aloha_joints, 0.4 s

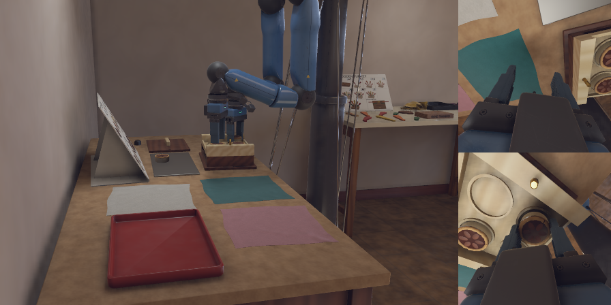R joints -49 -12 114 0 -102 94, 266 -4 89, 0 0 -100, -70 -71 0, 52. L joints 5 -9 121 0 -112 -28, 367 244 144, 0 0 -100, -39 -92 0, 64. Torso joints 802. Base. Camera 546 1728 460, -14 -96 -24, -99 14 1
[0.094, -0.156, 2.113, -0.005, -1.959, -0.492, 0.68, -0.854, -0.204, 1.983, -0.004, -1.778, 1.635, 0.55, 0.802, 0.000, 0.000, 0.000]

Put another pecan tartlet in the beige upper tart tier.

[0.094, -0.156, 2.113, -0.005, -1.959, -0.492, 0.68, -0.853, -0.204, 1.972, -0.004, -1.766, 1.633, 0.54, 0.802, 0.000, 0.000, 0.000]
